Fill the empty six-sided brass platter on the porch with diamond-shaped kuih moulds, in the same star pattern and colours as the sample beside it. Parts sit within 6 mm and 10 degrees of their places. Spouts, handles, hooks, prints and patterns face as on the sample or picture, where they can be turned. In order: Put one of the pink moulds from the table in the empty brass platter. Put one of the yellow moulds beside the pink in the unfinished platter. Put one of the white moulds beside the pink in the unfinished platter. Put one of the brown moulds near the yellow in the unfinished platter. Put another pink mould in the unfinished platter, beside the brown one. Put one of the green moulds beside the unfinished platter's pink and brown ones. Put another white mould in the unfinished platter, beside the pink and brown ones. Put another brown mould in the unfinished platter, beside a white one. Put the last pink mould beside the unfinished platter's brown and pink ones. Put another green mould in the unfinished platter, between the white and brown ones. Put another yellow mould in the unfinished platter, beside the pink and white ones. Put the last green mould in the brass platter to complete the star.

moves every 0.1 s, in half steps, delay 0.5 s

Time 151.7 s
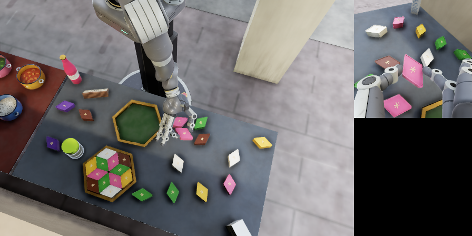C567 R505777354526569432414484451045t500464676i530616665m500533678r470616665e478634377

R409516526498514499500
R425528523500512500500e453550483
R450534515500508500500
R475532508
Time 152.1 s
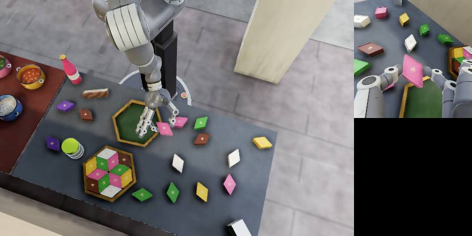C567 R483777360519569430409485461045t500464676i530616665m500533678r470616665e466637373

R489522503499502502500
hold
hold
hold
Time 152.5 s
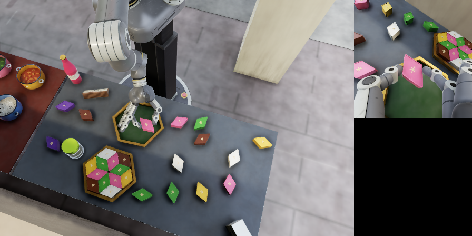C567 R465782366512569429406485469045t500464676i530616665m500533678r470616665e453646368

hold
R500510500
R500520500
R501528498
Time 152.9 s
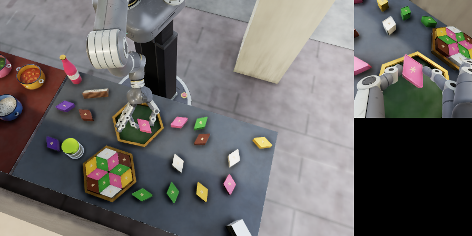C567 R462786366511569428406484470045t500464676i530616665m500533678r470616665e450652367

R500530500e505532497
R500528500e505528497
R499524502e502526499
R500516500
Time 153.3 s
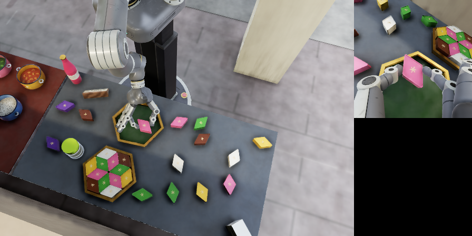C567 R462787366511569428406484471045t500464676i530616665m500533678r470616665e450653367

R499510502
hold
R500500500
hold
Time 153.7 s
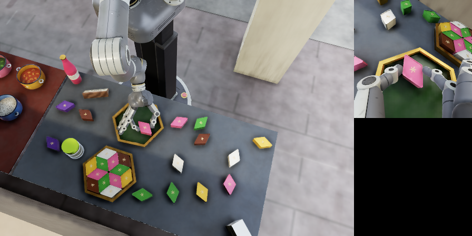C567 R463793366511569428406484471045t500464676i530616665m500533678r470616665e451660366

hold
Rt500501500i500502499m500499500r500502499
Rt500499500i500501500m500499500r500501500
Rt500498500m500501500
Rt500497500m500503500
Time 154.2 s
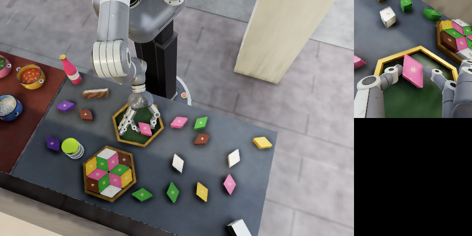C567 R462795366511569428406484471045t500464676i530616665m500533678r470616665e451663366

Rt500496500i500499501m500504500r500499501
hold
Ri500504496r500504496
Ri500507494r500507494
R500492500i500507494r500507494
R500478500i500505495r500505495
